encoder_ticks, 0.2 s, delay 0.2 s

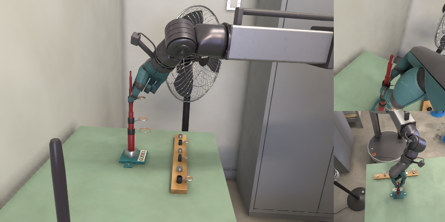R joints -24 92 228 -41 -70 110, 840 224 192, 46 18 -87, 35 -94 -1, 0, tips 15 36 122, 16 62 122, 7 33 70, -8 29 64, -17 31 57. Torso joints 577. Camera 561 912 404, 24 -92 -32, -96 -26 3
1776,3094,228,1584,1247,3304,0,15,36,122,16,62,122,7,33,70,-8,29,64,-17,31,57,577

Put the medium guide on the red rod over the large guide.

1773,3076,232,1571,1242,3337,0,16,51,116,18,48,118,7,33,70,-8,29,63,-17,31,57,577
